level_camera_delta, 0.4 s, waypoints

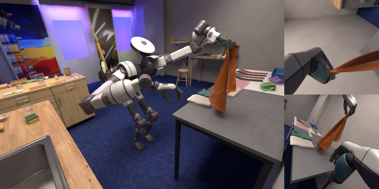R 190 421 804, 39 92 0, 92 -39 1, 40, tips 21 28 153, 30 88 154, 6 88 154. L 545 101 856, 80 44 -41, 46 0 89, 0, tips 19 -45 154, 25 -64 155, 5 -60 154. Base. Camera 1407, -3 41 91, 100 8 0

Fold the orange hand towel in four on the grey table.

R500500500500500500499t500500500i500500500m500500500 L489503501499507497500t506468487i504520491m502510495 B500500500
